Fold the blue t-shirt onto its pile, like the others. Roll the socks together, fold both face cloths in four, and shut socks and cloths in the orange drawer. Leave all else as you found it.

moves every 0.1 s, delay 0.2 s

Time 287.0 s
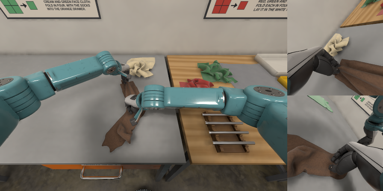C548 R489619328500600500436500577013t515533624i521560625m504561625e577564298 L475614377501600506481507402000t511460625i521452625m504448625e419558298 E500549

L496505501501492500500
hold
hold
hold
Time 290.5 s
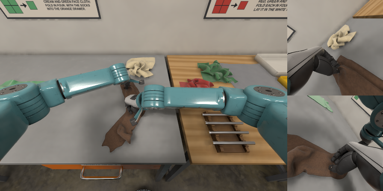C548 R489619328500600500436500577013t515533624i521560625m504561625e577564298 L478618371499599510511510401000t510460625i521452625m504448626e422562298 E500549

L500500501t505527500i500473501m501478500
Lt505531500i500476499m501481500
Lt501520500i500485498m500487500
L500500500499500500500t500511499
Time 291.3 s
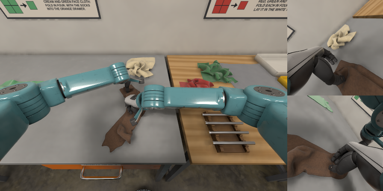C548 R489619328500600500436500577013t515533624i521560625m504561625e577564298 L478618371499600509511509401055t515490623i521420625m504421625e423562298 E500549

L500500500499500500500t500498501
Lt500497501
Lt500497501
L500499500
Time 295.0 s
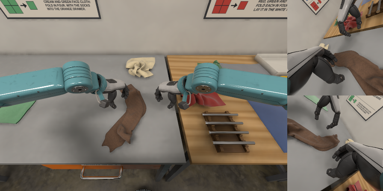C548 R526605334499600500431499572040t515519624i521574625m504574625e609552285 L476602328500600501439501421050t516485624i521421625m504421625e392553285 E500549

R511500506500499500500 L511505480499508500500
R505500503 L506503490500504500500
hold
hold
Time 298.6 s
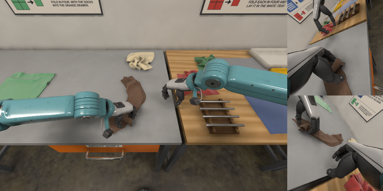C548 R531605337500600500429500571040t515519624i521574625m504574625e611551283 L482618318500600500429500429048t515485624i521422625m504422625e394562283 E500549

Lt500496500i500504500m500505500
Lt500496500i500504500m500505500
Lt500496500i500504500m500505500
Lt500496500i500504500m500505500
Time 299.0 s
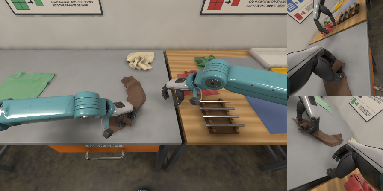C548 R531605337500600500429500571040t515519624i521574625m504574625e611551283 L482618318500600500429500429036t515479624i521428625m504428625e394562283 E500549

Lt500496500i500504500m500505500
Lt500495500i500504500m500505500
Lt500495500i500504500m500505500
Lt500495500i500504500m500505500
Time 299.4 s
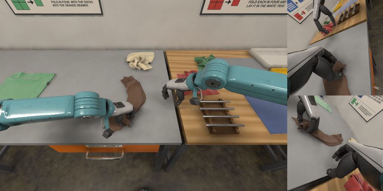C548 R531605337500600500429500571040t515519624i521574625m504574625e611551283 L482618318500600500429500429026t515474625i521433625m504434625e394562283 E500549

Lt500495500i500504500m500505500
Lt500495500i500504500m500505500
Lt500495500i500504500m500505500
Lt500495500i500504500m500505500
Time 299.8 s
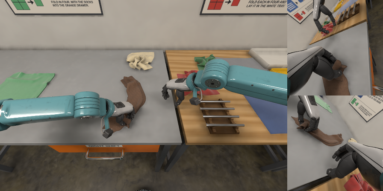C548 R531605337500600500429500571040t515519624i521574625m504574625e611551283 L482618318500600500429500429014t515468625i521438625m504440625e394562283 E500549

Lt500495500i500504500m500505500
Lt500495500i500504500m500506500
Lt500495500i500505500m500506500
Lt500494499i500505500m500506499
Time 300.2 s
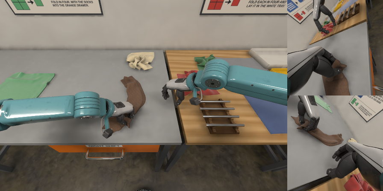C548 R531605337500600500429500571040t515519624i521574625m504574625e611551283 L482618318500600500429500429004t515463625i521442625m504446626e394562283 E500549

Lt500492499i500506500m500506499
Lt500496499i500506499
Li500508499m500503499
Lt500489497m501506497
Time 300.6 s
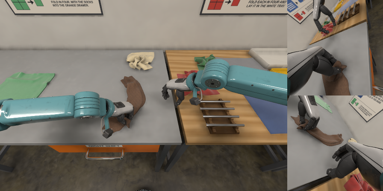C548 R531605337500600500429500571040t515519624i521574625m504574625e611551283 L482618318500600500429500429000t515463626i521446626m504449627e394562283 E500549

Lt502473489i498515493m501510494
Lt504460480i497524487m501515491
Lt505457476i497527485m502516490
hold
hold
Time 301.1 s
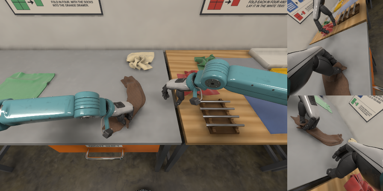C548 R531605337500600500429500571040t515519624i521574625m504574625e611551283 L482618318500600500429500429000t515462625i521447626m505450626e394562283 E500549

hold
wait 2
L498496501500498500500
L496491502500495500500
L493488503500492500500
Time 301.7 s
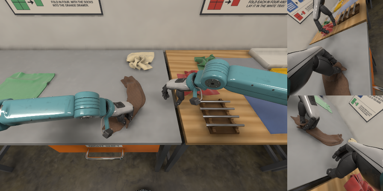C548 R531605337500600500429500571040t515519624i521574625m504574625e611551283 L482618318500600500430500429000t515461625i521447626m503451626e393561283 E500549

L489489503500490500500
L485494502500488500500
L484499500500487500500
L486504499500488500500
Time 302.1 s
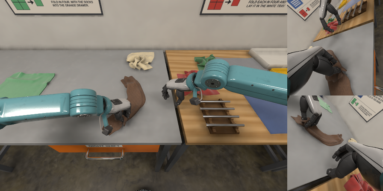C548 R531605337500600500429500571040t515519624i521574625m504574625e611551283 L478613319500600500439500421000t515461625i521447626m503451626e391560281 E500549

L490507499500490500500e497502496
L495509499500494500500
L500508500
L501505500
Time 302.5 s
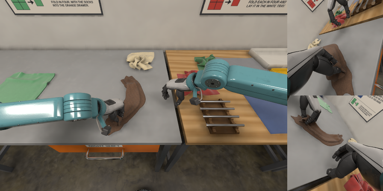C548 R531605337500600500429500571040t515519624i521574625m504574625e611551283 L473615319500600500453500412000t515461625i521447626m503451626e389561279 E500549

L501502500
hold
hold
Lt506459477i497527486m503514492
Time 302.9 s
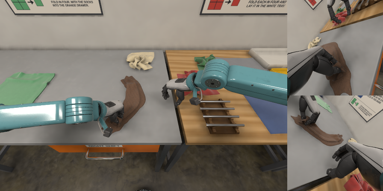C548 R531605337500600500429500571040t515519624i521574625m504574625e611551283 L473617319500600500453500412000t515461625i521447626m503451626e390562279 E500549

Lt504472487i498515493m502504496
L500500500500501500500t501501498i500492499m500485500
L499500501t500522500i501478500m500472500
Lt501528500i503474500m501474500
L499499501500501500500i501480500m501482500
Lt500509499i500492499m501493499
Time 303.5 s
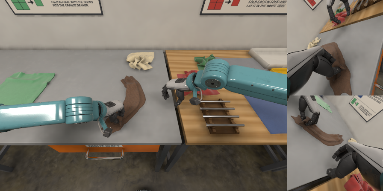C548 R531605337500600500429500571040t515519624i521574625m504574625e611551283 L473617319500600500452500412024t515471625i521433626m503431626e390562279 E500549

L500500501500501500500m500498500
hold
L499500500500501500500
L499499500
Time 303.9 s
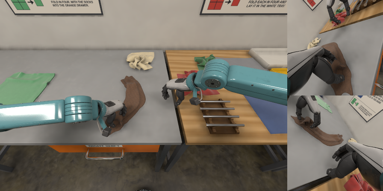C548 R531605337500600500429500571040t515519624i521574625m504574625e611551283 L473617319500600500451500413051t515486624i521420625m504420625e389562279 E500549

hold
hold
hold
hold
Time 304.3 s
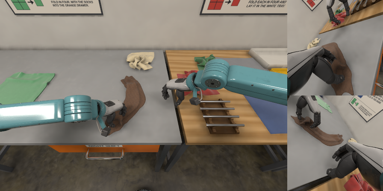C548 R531605337500600500429500571040t515519624i521574625m504574625e611551283 L472616319500600500451500413051t515486624i521420625m504420626e389562279 E500549

L500503501500501500500
L500506501
L499507501500501500500
L499506501500501500500
L499504500
hold
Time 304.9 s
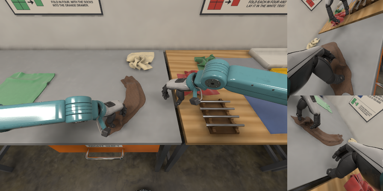C548 R531605337500600500429500571040t515519624i521574625m504574625e611551283 L472619320500600500449500414051t515486624i521420625m504420625e389562278 E500549

hold
L499500500499501501500t500502500i500497501m500497500
L499498500t500505501i500494501m500494500
L499496500500501500500t500505500i500494500m500493500
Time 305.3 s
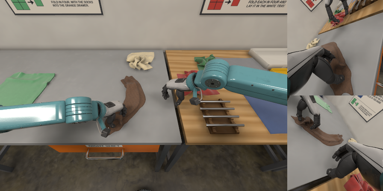C548 R531605337500600500429500571040t515519624i521574625m504574625e611551283 L472619320500600500448500414051t515486624i521420625m504420625e389562278 E500549

L499495499500501500500t500503500i500495500
L497497498500503500500i500499500m500499500
L495499496500504500500i500501500m500501500
L494500495500504500500i500502500
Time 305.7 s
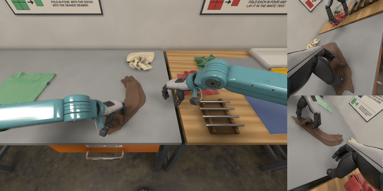C548 R531605337500600500429500571040t515519624i521574625m504574625e611551283 L471617319500600500446500416062t515491624i521414626m504414625e388561278 E500549

L494501495500504500500m500501500
L497503497500503500500
L498505498
L499506499
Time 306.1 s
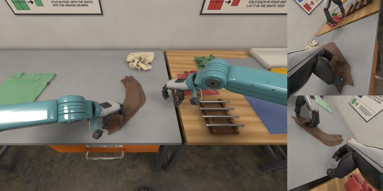C548 R531605337500600500429500571040t515519624i521574625m504574625e611551283 L469618317500600501442500419061t515491624i521415626m504415625e385560275 E500549

L500505499
hold
L500503499499500500500
Lm500501500
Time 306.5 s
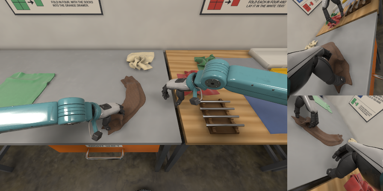C548 R531605337500600500429500571040t515519624i521574625m504574625e611551284 L469619317500600501442501419061t515491624i521415626m504415625e385561275 E500549

hold
Li500501499
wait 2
L499503499501500499500
L499504499503500497500
L499503499503500498500i501501501m501501501
Lt500499500
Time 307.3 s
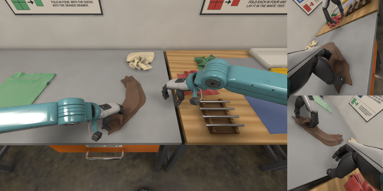C548 R531605337500600500429500571040t515519624i521574625m504574625e611551283 L469619317502600503442503419061t515491624i521416625m504416625e384561273 E500549

Li500500501
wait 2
Lt500496501i500502500m499503500
Lt500494500i500504499m499505499
Lt500495500m500505499
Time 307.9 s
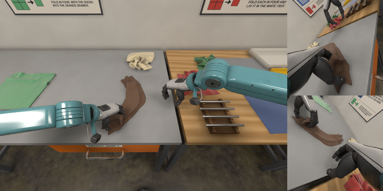C548 R531605337500600500429500571040t515519624i521574625m504574625e611551284 L469619317503600504442505419060t515491624i521416626m505416626e384561273 E500549

Li500505500m500505500
Lt500495500i500505500m500505500
Li500505500m500505500
Li500505500m500505500
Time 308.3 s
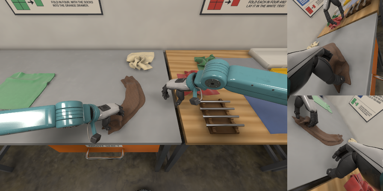C548 R531605337500600500429500571040t515519624i521574625m504574625e611551284 L469619317503600504442505419052t515489624i521421625m504422625e384561273 E500549

Lt501495500i500505500m500505500
Lt501495500i500504500m500505500
Lt501495500i500505500m500505500
Lt500495500i500504500m500505500
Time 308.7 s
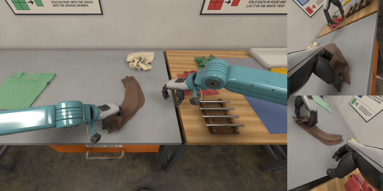C548 R531605337500600500429500571040t515519624i521574625m504574625e611551284 L469619317503600504442505419044t515486624i521427625m504428625e384561273 E500549

Lt500495500i500505500m500505500
Lt500495500i500505500m500505500
Lt500495500i500505500m500505500
Lt501494500i500505500m500505500
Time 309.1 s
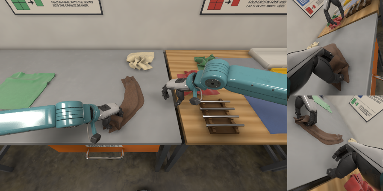C548 R531605337500600500429500571040t515519624i521574625m504574625e611551284 L469619317503600505442505419034t515482624i521432625m504433625e384561273 E500549

Lt501494500i500505500m500505500
Lt501494500i500505500m500505500
Lt500494500i500505500m500505500
Lt500494500i500506500m500505500
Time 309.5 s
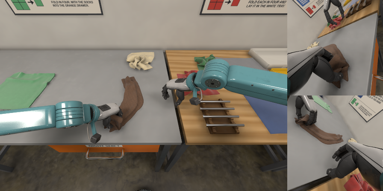C548 R531605337500600500429500571040t515519624i521574625m504574625e611551284 L469619317503600505441506419024t515477624i521438626m504439625e384561273 E500549

Lt500494500i500506500m500505500
Lt500494500i500506500m500505500
Lt500494500i500507500m500505500
Lt500494500i500507499m500505500
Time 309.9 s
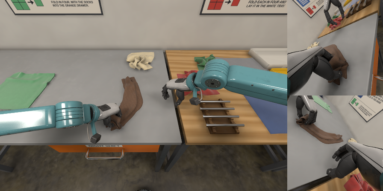C548 R531605337500600500429500571040t515519624i521574625m504574625e611551284 L469619318503600505441506419012t515471625i521443626m504445625e384562273 E500549

Lt500493500i500507499m500506500
Li500502499m500506500
Lt502481494i498514495m500506497
L499505498t504465485i497523489m501511493
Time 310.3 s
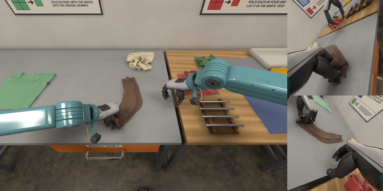C548 R531605337500600500429500571040t515519624i521574625m504574625e611551284 L469619318503600505441506419005t515469626i522448626m504450626e384561273 E500549

Lt506455477i496529484m502514491
hold
hold
hold
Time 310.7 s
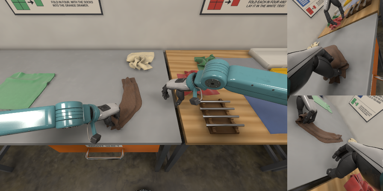C548 R531605337500600500429500571040t515519624i521574625m504574625e611551284 L469619317503600505442506419001t514467625i521450625m503452625e384562273 E500549

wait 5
L500502500497500502500
L500499501494499504500
L501495502491498506500
L502492502490498507500t506456477
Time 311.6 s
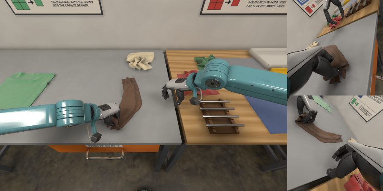C548 R531605337500600500429500571040t515519624i521574625m504574625e611551283 L469619317500600501442501419001t515467625i522450625m503452625e385561275 E500549

L503491503489498507500
L503493504489499508500e516488520
L503494505489500508500e518488520
L503495505489500508500
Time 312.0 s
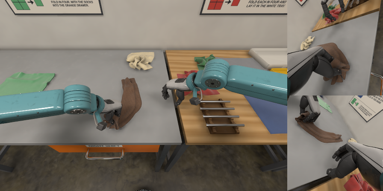C548 R531605337500600500429500571040t515519624i521574625m504574625e611551283 L470615318490598485445482418000t514467625i522451625m503452625e391557283 E500549

L504496505489500508500
L504497506489500507500
L505498507489500507500
L505498507489500508500
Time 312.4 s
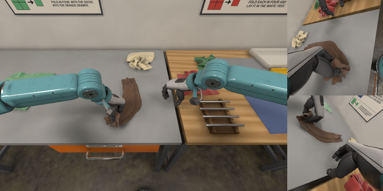C548 R531605337500600500429500571040t515519624i521574625m504574625e611551283 L471614319479593469448463423000t514467625i521451625m503453624e399554290 E500549

L505500507489500508500
L505501507489500508500
L505501507489500508500m502512493
L505502508489500508500
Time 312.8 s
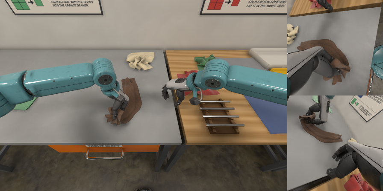C548 R531605337500600500429500571040t515519624i521574625m504574625e611551283 L472613322469584455453445431000t514467625i521451625m503453624e410552296 E500549

L505502508489500508500
L505502508489500507500
L505503507489500507500
L505504507489500508500
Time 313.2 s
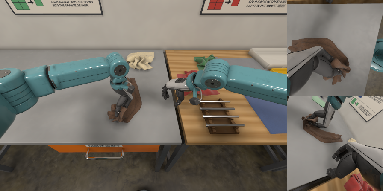C548 R531605337500600500429500571040t515519624i521574625m504574625e611551283 L474613324461573443460431440000t514467625i521452625m505453625e419552300 E500549

L505504507490500508500
L505505507490500507500
L504505505492500506500
L502504503494500504500
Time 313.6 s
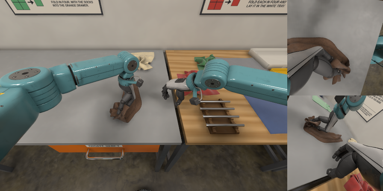C548 R531605337500600500429500571040t515519624i521574625m504574625e611551283 L476614327454556431469417454000t514467625i521452625m505453625e438554302 E500549

L501502502
L500501501500501501500
hold
L500500500500500500500
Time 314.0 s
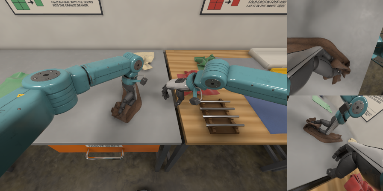C548 R531605337500600500429500571040t515519624i521574625m504574625e611551283 L476615328452550428472414458000t513467625i521452625m505453625e445554302 E500549

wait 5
Lm501513492
hold
hold
hold
hold
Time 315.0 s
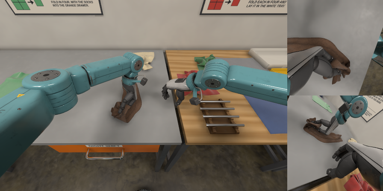C548 R531605337500600500429500571040t515519624i521574625m504574625e611551283 L476615328452550428472414458000t513466625i521452625m504453625e444554302 E500549

Lt507460481i496523487m501511494
L501499501t505477491i499506497m501499498
L501498501t503501498i500487500m500484500
L501498502501500499500t502511499i500479500m499480500
L501498502t502514500i499480499m499481500
L501498502501500499500t501512501i499485500m499485500
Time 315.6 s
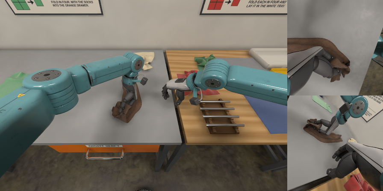C548 R531605337500600500429500571040t515519624i521574625m504574625e611551283 L477615328452550428472414458006t514465624i522445625m505443625e445554302 E500549

L502499502501500500500t500504500i499495500m499487500
L502500502501500500500i500500501m499488501
L501501502t500499500
L500501501500500499500m500490502
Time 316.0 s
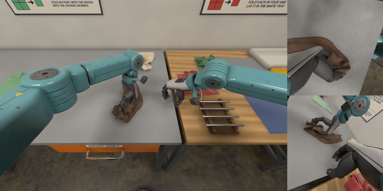C548 R531605337500600500429500571040t515519624i521574625m504574625e611551284 L477613329452552429471415456033t515478624i521428625m504431623e445553303 E500549

Li500501500m500491503
hold
hold
Lm500492502
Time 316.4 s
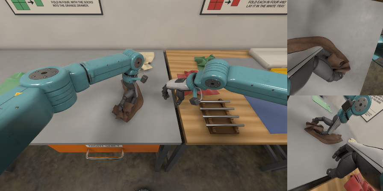C548 R531605337500600500429500571040t515519624i521574625m504574625e611551284 L477613330453553430470415456033t515477624i521429626m504429624e444553303 E500549

hold
Lm500493502
L501502502500500500500
L504501505502500498500m501493502
L506500508504500497500m501494502
L508498511506500496500
L508495512508500495500
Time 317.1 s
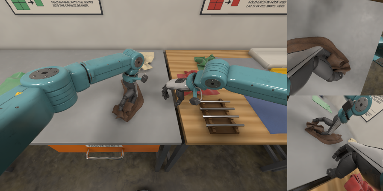C548 R531605337500600500429500571040t515519624i521574625m504574625e611551284 L478613331454556431469417454033t515477624i521429626m504428626e444553303 E500549

L507493511509500494500m500497500
L505492508509500493500m499501499e483491502
L504489506511500492500m499505498
L503486505513500491500m500506499
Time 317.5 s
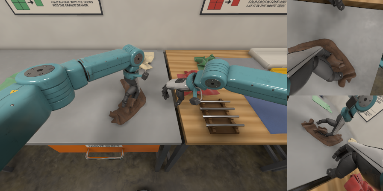C548 R531605337500600500429500571040t515519624i521574625m504574625e611551283 L482611336458566438463425445036t515477624i521429626m505423627e441550303 E500549

L502485503513500491500m500504499
L500485501513500491500
L499487499513500491500
L497489496513500491500
